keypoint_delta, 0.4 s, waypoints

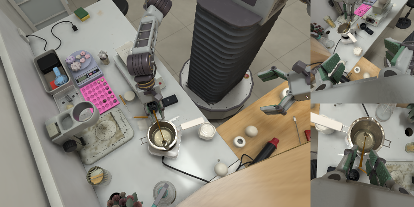R -63 735 305, 14 90 -41, -95 0 -32, 34. L 305 607 311, -73 68 12, 13 -4 99, 112. Camera 1659, -8 90 43, 100 9 0

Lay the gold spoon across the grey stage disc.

R501504498499500500499499500 L500500500500500500500500500
